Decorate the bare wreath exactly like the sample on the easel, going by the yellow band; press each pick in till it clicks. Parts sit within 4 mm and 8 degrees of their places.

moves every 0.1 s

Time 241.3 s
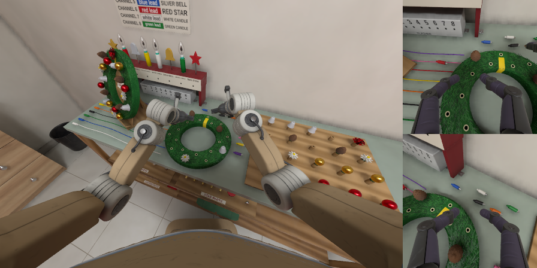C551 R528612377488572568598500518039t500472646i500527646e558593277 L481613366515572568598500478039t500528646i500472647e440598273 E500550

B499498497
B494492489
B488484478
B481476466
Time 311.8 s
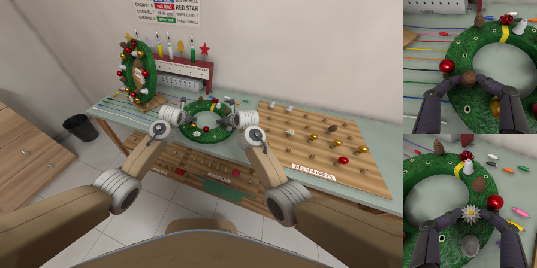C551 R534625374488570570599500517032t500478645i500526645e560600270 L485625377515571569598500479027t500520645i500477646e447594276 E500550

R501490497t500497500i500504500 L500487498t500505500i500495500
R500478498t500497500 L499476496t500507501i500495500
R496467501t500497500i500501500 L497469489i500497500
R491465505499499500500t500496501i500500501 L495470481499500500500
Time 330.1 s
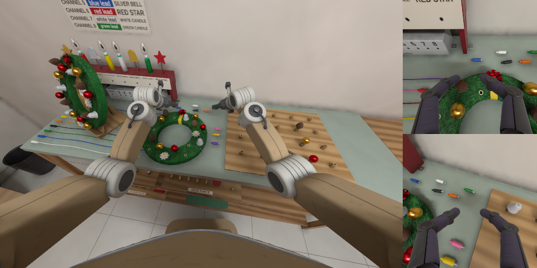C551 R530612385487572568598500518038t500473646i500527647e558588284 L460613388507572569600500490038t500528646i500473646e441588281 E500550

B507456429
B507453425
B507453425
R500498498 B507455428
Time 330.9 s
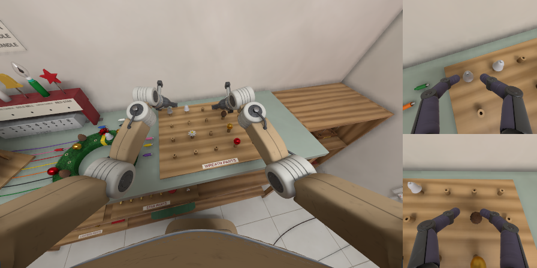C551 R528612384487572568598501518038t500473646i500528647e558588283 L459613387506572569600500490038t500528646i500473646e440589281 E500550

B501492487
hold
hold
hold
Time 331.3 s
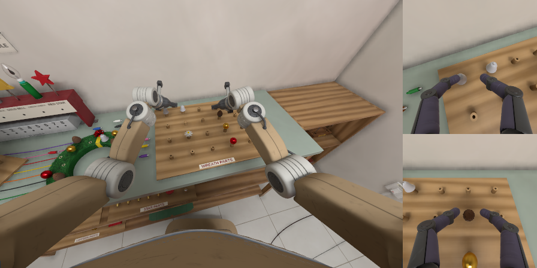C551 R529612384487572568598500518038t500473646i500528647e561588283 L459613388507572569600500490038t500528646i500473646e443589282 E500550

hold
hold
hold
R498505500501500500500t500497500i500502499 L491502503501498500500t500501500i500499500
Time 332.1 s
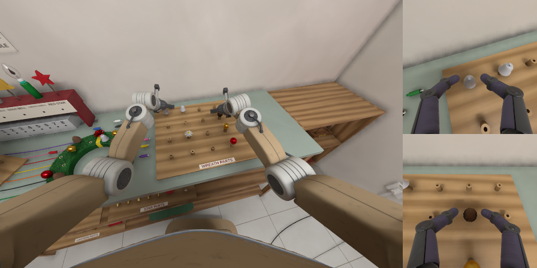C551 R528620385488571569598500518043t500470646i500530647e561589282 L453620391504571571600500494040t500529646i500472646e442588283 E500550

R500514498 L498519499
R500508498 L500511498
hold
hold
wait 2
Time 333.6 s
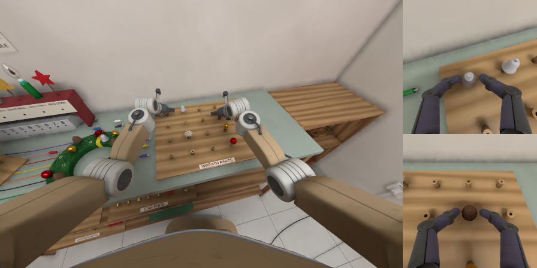C551 R528623385487571569598500518036t500474646i500526647e561589281 L454624392504571571600500495033t500525646i500476646e442589282 E500550

Rt500504500i500495500 Lt500496500i500505500
Rt500504500i500495500 Lt500496500i500505500
Rt500504500i500495500 Lt500496500i500505500
Rt500504500i500495500 Lt500496500i500505500
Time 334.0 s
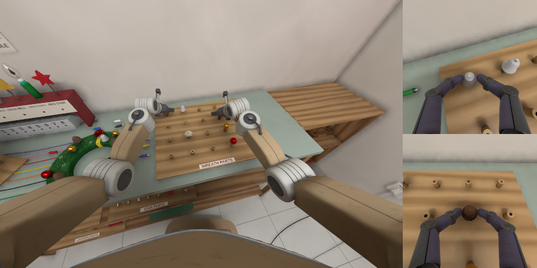C551 R528623385487571569598500518027t500477646i500522647e561589281 L454624392504571571600500495023t500520646i500481646e442589282 E500550

Rt500504499i500492498 Lt500496500i500505500
Rt500517493i500473488 Lt500496500i500500501
Rt500529485i500458475 Lt500490497i500516494
Rt500533482i500454469 Lt500479490i500534482
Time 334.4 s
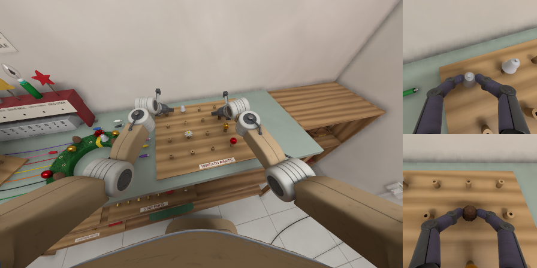C551 R528623385487571569598500518023t500480645i500519646e561589281 L454624392504571571600500495018t500517646i500483647e442589282 E500550

Lt500469481i500547466
L500498498i500545468
Lt500469482i500546468
Rt500531484
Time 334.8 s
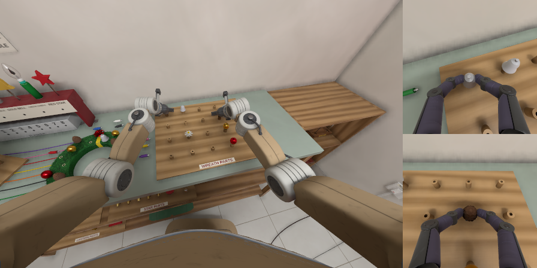C551 R528623385487571569598500518022t500481644i500520646e561589281 L453624392504571571600500495016t500516645i500483646e442589282 E500550

R500493498 L500493498t500470483
R500487498 L500486498
R501483499 L500481498
R501482499 L500480498
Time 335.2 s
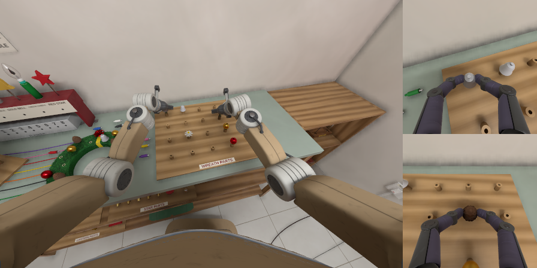C551 R528618385487571570598500518022t500481645i500520646e561589281 L453619391504570571600500495016t500516645i500484646e442588283 E500550

R500475499 L500473499
R500469498 L501465498
R499467494 L508465487500501500500
R498471490500499500500 L517474474500503500500
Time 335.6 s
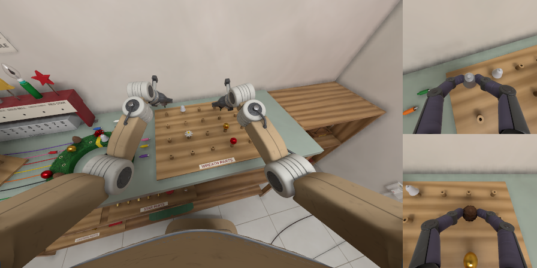C551 R528607384487571570598500518022t500481645i500520646e560587283 L456607388505570571600500493016t500516645i500484646e442587284 E500550

R496480484 L525486463500505500500
R496490480500499500500 L529494458499505500500
R495496478500499500500 L530499455499506500500
R494499478500498500500 L530499456500506500500
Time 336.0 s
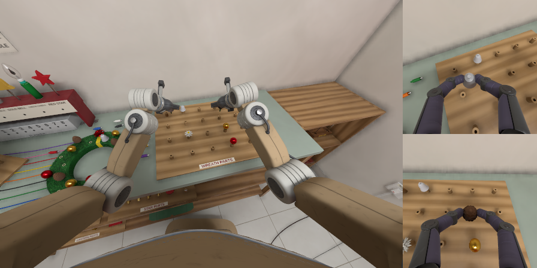C551 R526603376486571569598500520022t500481645i500520646e561590281 L467604371510570570599500486016t500516645i500484646e441595276 E500550

R494499478 L530500456500506500500
R495499478500499500500 L529500458499505500500
R495499479500499500500 L524500465499505500500
R495499481 L517500475
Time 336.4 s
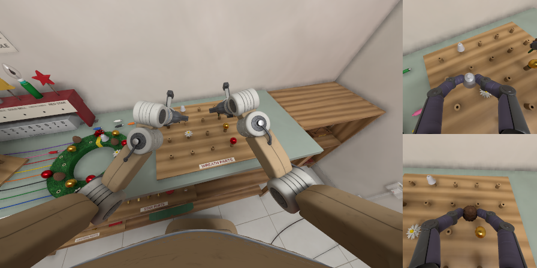C551 R523603368485570569598500522022t500481645i500520646e563595276 L478605356515570570598500479016t500516645i500484646e435599271 E500550

R497499487499499500500 L510500485499502500500
R499499494
hold
hold
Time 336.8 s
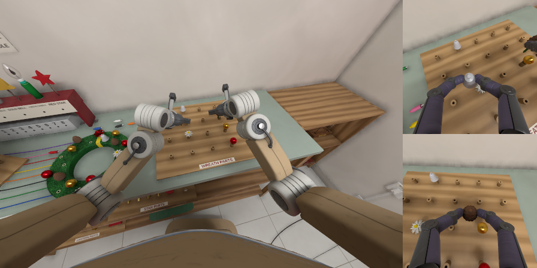C551 R523603366484571569597500523022t500481645i500520646e563596275 L480605354515571569598500478015t500516645i500484646e434600271 E500550

hold
B498503501
B494509504
B489517507
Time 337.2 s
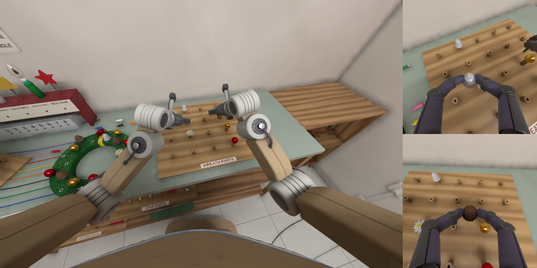C551 R523603365484571569597500523022t500481645i500520646e563596275 L479605354515571569598500478015t500516645i500484646e434600271 E500550

R497498498501500500500 B485525510
B480532513
B476538517
B472544519
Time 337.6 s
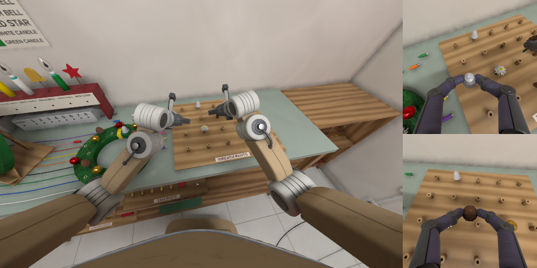C551 R522603365484570569597500523022t500481645i500520646e566596276 L479605354515571569598500478015t500516645i500484646e436600273 E500550

Ri500453469 B469548521
B467552522
B465556524
B464557524
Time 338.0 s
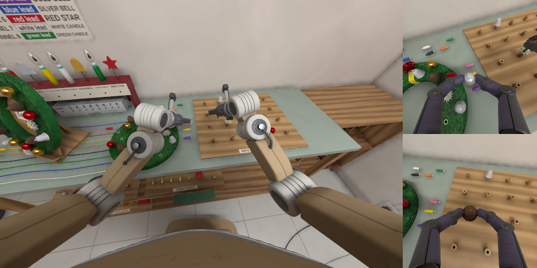C551 R523603366484570569597500523022t500481645i500519646e567596276 L480605354515571569598500478015t500516645i500484646e438600273 E500550

B464555524
B464555524
B465554523
B468550521
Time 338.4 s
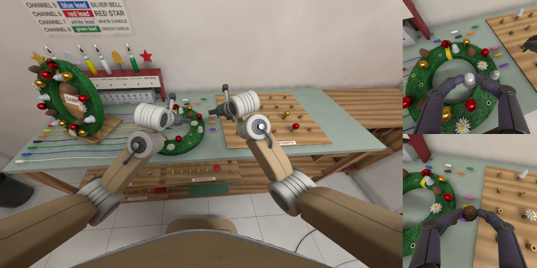C551 R523603366484571569597500523022t500481645i500519646e567596277 L480605354516571569598500478016t500516645i500484646e438600273 E500550

B470547520
B474542518
B478535515
L502498499 B482529512
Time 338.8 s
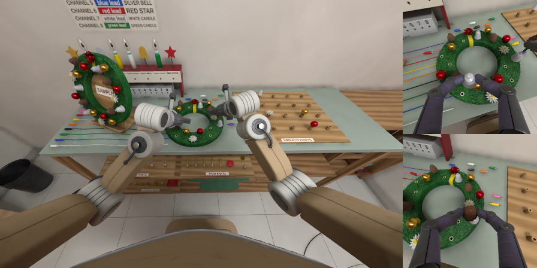C551 R523603366484571569597500523022t500481645i500519646e566596276 L480605354516571569598500478015t500516645i500484646e437600273 E500550

B486522509
B491514506
hold
L502499500500500500500
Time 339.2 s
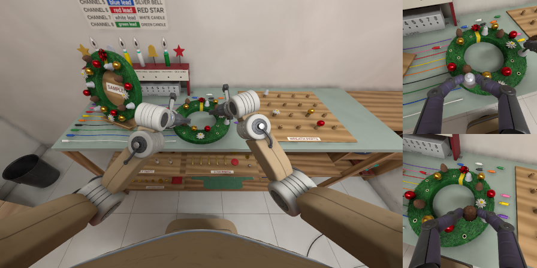C551 R523603366484570569597500522022t500481645i500519646e564596276 L480605354516571569598500478016t500516645i500484646e435600272 E500550

hold
R500498498
hold
hold
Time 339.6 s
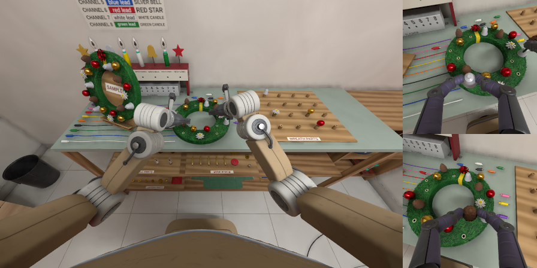C551 R523603366484570569597500523022t500481645i500519646e564596275 L480605354516571569598500478016t500516645i500484646e435600271 E500550

hold
R501507501 L502507500
R500515502 L503515502
R500522501 L502521501
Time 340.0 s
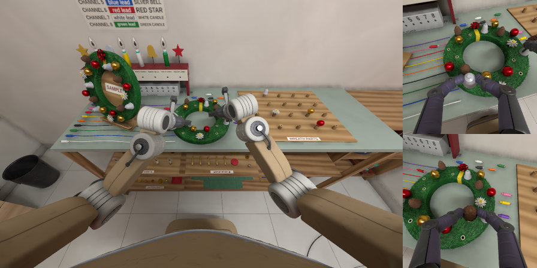C551 R523608367484571569597500523022t500481645i500519646e563597274 L480609355516571569598500478015t500516645i500484646e435601269 E500550

R501523500 L501522500i500547467
R501521499 L500521499
R500517499 L500517499
R500510499 L500509499
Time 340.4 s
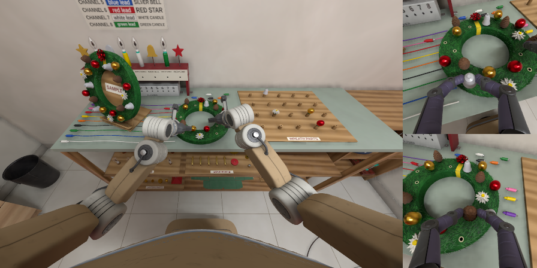C551 R523616367484571569597500523022t500481645i500519646e564599271 L480618355516571569598500478015t500516645i500484646e437604265 E500550

L500502499
hold
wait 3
R499498499
R498498499 L499498499
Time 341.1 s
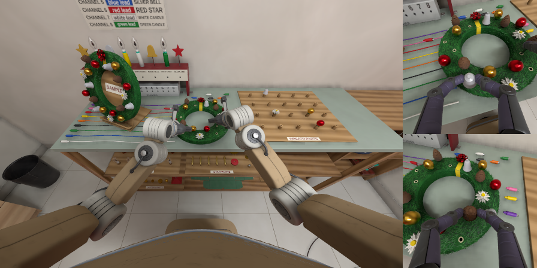C551 R523617367484570569597500523022t500481645i500519646e564599271 L480618355516571569598500478015t500516645i500484646e437604264 E500550

hold
hold
hold
R500499498 L501499498
R501500498t500530485i500453468
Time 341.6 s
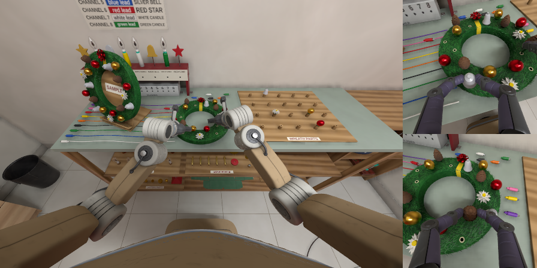C551 R523617367484570569597500523022t500481645i500519646e564599271 L480618355516571569598500478015t500516645i500484646e437604264 E500550

L501500498
R500501499 L500501498
R500502499 L500502499
R500502499 L500502499
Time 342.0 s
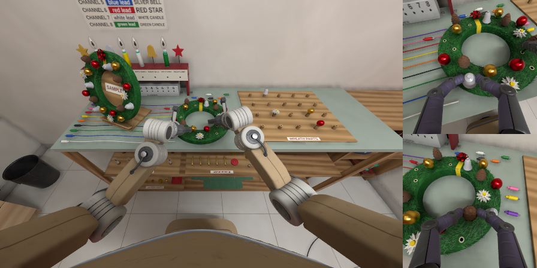C551 R523618367484571569597500523022t500481645i500519646e564599271 L480619355516571569598500478015t500516645i500484646e437604263 E500550

R500502499 L501502499
R500502499 L500502499
R500501498 L500501499
hold
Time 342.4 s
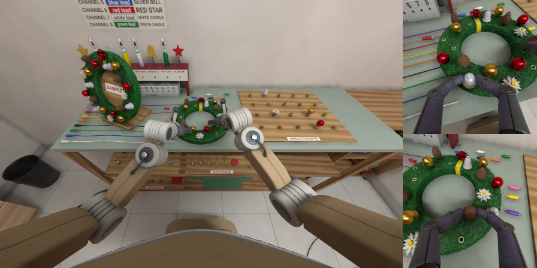C551 R523619367484570569597500523022t500481645i500519646e564600270 L480620355516571569598500478015t500516645i500484646e437605263 E500550

R500499499
hold
hold
R500501499 L500501499
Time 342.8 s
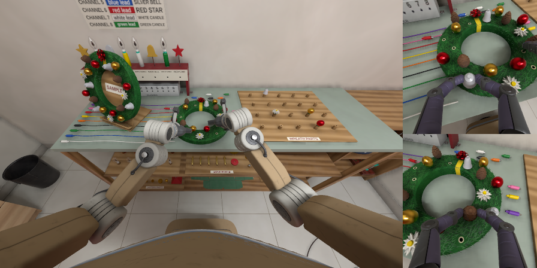C551 R523619367484570569597500523022t500481645i500519646e564600270 L480620355516571569598500478015t500516645i500484646e437605263 E500550

R500506499 L500506499
R500510499 L500510499
R500512499 L500512498
R500510499 L500510498
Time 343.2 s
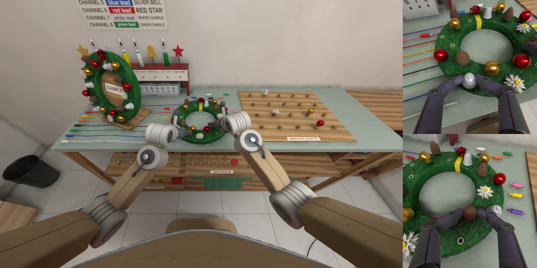C551 R523623367484570570597500523022t500481645i500519646e564600270 L480624355516570570598500478016t500516645i500483646e438606261 E500550

R500510498 L500511498t500471484
L500510499
R500509499 Lt500470483i500546469
R500509499t500531483i500454470
